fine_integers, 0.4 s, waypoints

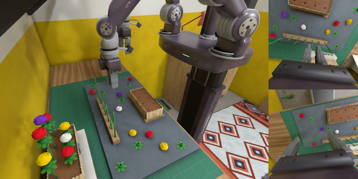R 338 -238 291, 1 0 -100, 1 100 0, 94. L 504 37 251, -1 1 -100, 1 100 1, 18. Base. Camera 643 526 564, -36 -74 -57, -90 44 0
33783,-23820,29077,127,31345,43,9400,50389,3719,25067,-118,-31271,-84,1829,0,0,0

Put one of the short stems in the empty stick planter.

33769,-23831,29058,129,31355,8,9400,54737,-945,13883,-257,-31358,-60,1829,21,-6,6
